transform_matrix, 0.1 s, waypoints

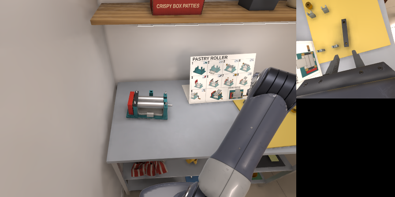R 511 -471 99, 2 -38 -93, -100 -5 0, 42. Base. Head -3 46. Camera 22 148 718, 69 -3 -72, -5 -100 0
matrix: 0.048 -0.999 0.018 0.511 -0.925 -0.051 -0.376 -0.471 0.376 0.002 -0.927 0.099; gripper: 0.042
base: 0.000 0.000 0.000
head: -0.047 0.803

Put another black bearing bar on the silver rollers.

matrix: -0.001 -1.000 -0.006 0.507 -0.919 0.004 -0.395 -0.500 0.395 0.005 -0.919 0.090
